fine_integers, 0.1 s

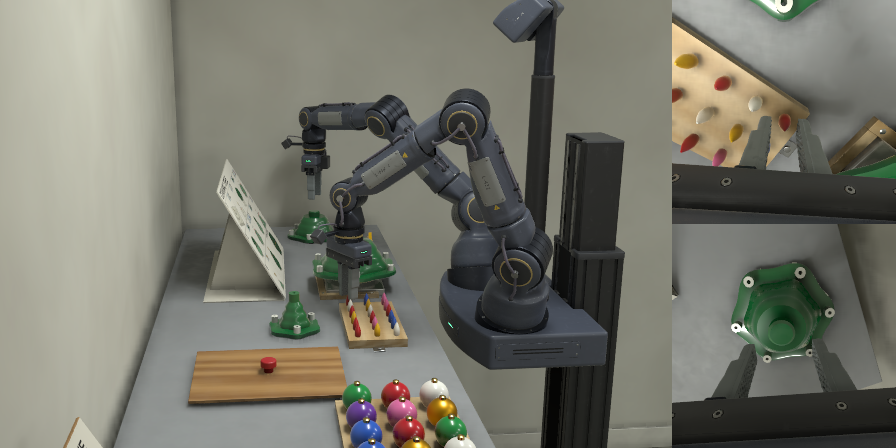R 459 -551 983, 0 0 -100, -34 -94 0, 54. L 424 101 902, 0 0 -100, 50 -87 0, 24. Base. Camera 605 1850 1524, -8 -96 -26, -100 9 0
45909,-55055,98302,-30924,5399,2,5395,42412,10068,90174,-30339,-8065,-53,2417,0,0,0

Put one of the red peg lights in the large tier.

45905,-55069,98294,-30925,5400,3,5395,42412,10025,88516,-30376,-8158,-39,2417,-1,0,1
